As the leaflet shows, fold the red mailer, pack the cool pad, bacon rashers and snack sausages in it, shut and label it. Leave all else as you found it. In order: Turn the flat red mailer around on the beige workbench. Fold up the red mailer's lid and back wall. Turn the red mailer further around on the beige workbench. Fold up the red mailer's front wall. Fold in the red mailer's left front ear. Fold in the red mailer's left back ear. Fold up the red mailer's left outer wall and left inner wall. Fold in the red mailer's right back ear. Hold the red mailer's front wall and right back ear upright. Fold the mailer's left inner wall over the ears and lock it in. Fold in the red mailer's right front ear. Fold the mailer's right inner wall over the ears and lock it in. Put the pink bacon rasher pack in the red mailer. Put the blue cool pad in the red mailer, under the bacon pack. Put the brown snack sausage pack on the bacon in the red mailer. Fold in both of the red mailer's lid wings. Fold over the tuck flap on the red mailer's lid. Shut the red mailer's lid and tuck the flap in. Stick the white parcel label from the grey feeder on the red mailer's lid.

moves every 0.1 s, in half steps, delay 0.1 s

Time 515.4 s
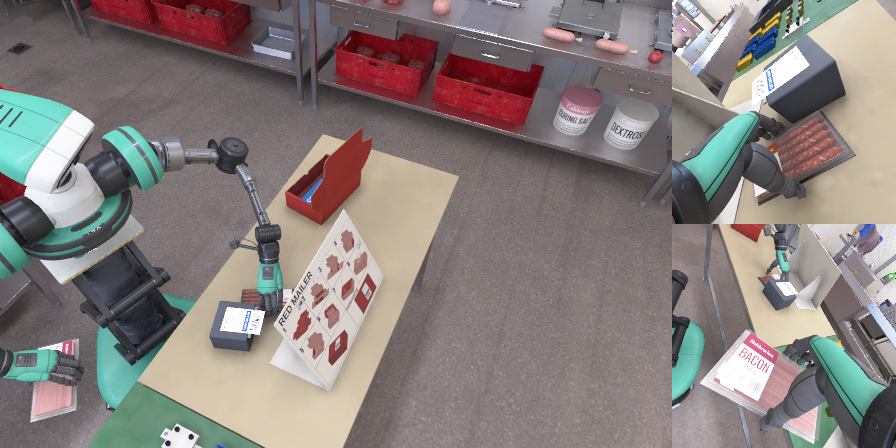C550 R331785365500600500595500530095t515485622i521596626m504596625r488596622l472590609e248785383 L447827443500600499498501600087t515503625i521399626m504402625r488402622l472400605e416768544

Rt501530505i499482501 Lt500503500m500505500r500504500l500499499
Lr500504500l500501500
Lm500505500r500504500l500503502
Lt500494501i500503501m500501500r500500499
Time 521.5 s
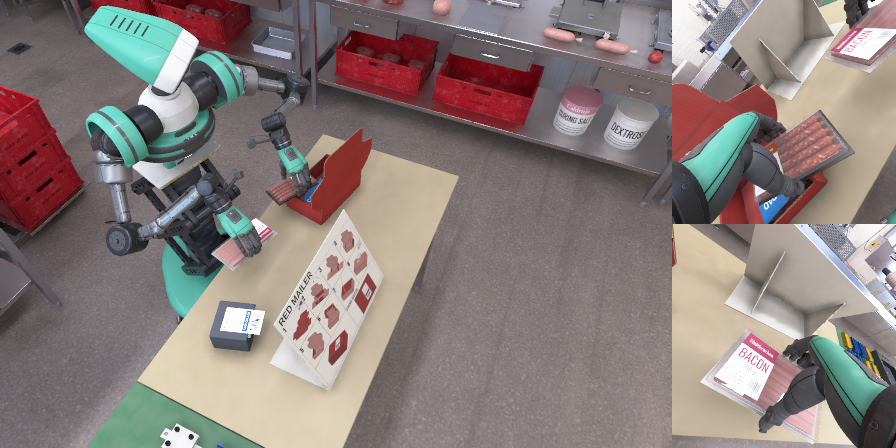C550 R435794481500600500578500438096t516485622i521596626m504596625r487596622l472590609e346791483 L466796544500600499437501577080t515501625i521405627m504406625r488406622l472407608e466769648

B485554505
B486552504
B486550504
B487548504
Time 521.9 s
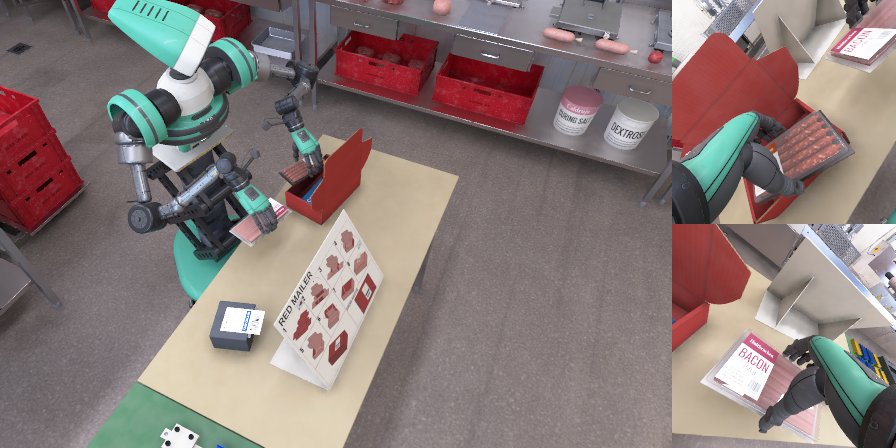C550 R444794501500600500579500439096t516485622i521596626m504596625r487596622l472590609e354791498 L475795564500600499436501577080t515501625i521405627m504406625r488406622l472407608e472769665

B488545504
B489542503
Rt498529506 B489539503
B490535503
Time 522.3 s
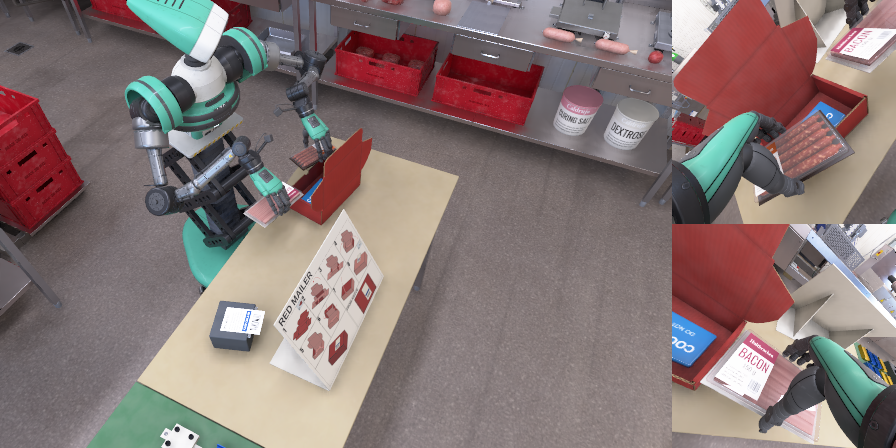C550 R454794521500600500580500439096t516485622i521596626m504596625r487596622l472590609e364791520 L483796585500600499435501576080t515501625i521405627m504406625r488406622l472407608e481769688

B491532503
B492528502
B493525502
B495520502
